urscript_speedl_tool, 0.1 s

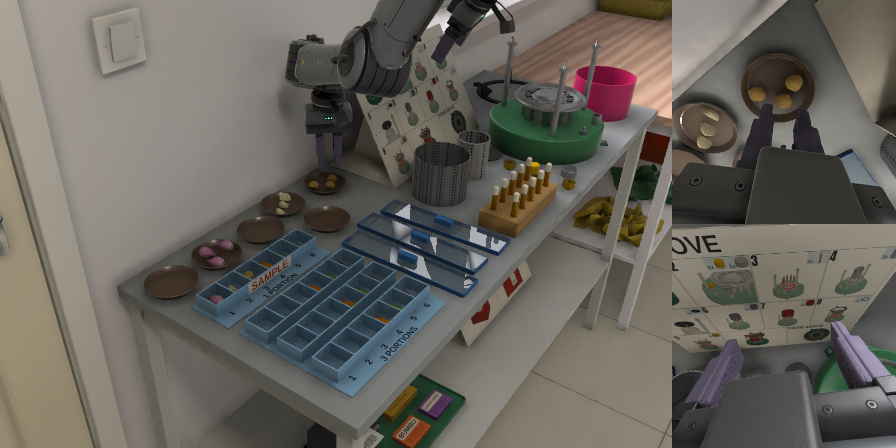R 253 483 1504, -34 87 35, 53 -12 84, 94. L -16 668 1315, 1 100 0, 99 -1 10, 24. Base. Camera 739, 0 53 84, 100 0 0

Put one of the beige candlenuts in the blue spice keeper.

speedl(in_tool([0.000, 0.000, 0.000, 0.00, 0.00, 0.00]), a=5) # right
rq_move(0) # right
speedl(in_tool([-0.012, -0.002, 0.065, 0.00, 0.00, -0.21]), a=5) # left
rq_move(189) # left
set_base([0.000, 0.000, 0.00])
